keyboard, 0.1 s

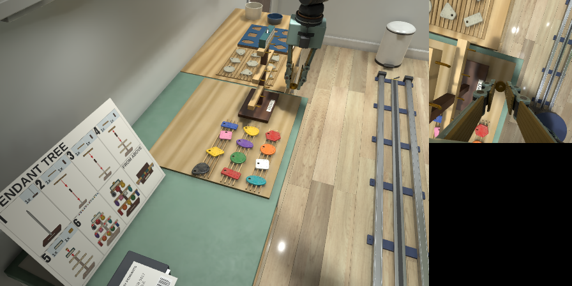R 304 686 1084, -3 100 1, 97 3 -23, 26. Base. Camera 1656, 0 68 73, 100 0 0

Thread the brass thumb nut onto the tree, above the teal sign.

> a3 r23 s4 q2 x9
